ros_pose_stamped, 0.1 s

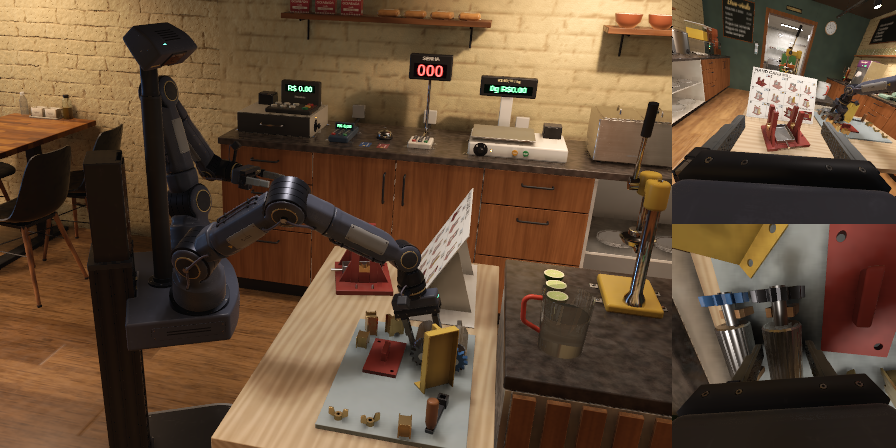R 586 -462 51, 27 -15 -95, -83 47 -31, 60. L 327 203 266, 82 -57 -7, -56 -82 11, 110. Base. Camera -22 -1740 886, 26 90 -36, 96 -27 3
right_pose: {position: {x: 0.5864, y: -0.4622, z: 0.0508}, orientation: {x: -0.498, y: 0.853, z: -0.136, w: 0.079}}
right_gripper: {position: 0.0596}
left_pose: {position: {x: 0.3266, y: 0.2028, z: 0.2660}, orientation: {x: 0.709, y: -0.180, z: 0.637, w: 0.242}}
left_gripper: {position: 0.1100}
base: {forward: 0.0000, left: 0.0000, turn_left: 0.000}

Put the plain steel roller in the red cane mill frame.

right_pose: {position: {x: 0.5862, y: -0.4621, z: 0.0508}, orientation: {x: -0.498, y: 0.853, z: -0.137, w: 0.079}}
right_gripper: {position: 0.0196}
left_pose: {position: {x: 0.3265, y: 0.2030, z: 0.2660}, orientation: {x: 0.709, y: -0.180, z: 0.638, w: 0.242}}
base: {forward: 0.0001, left: 0.0000, turn_left: 0.001}
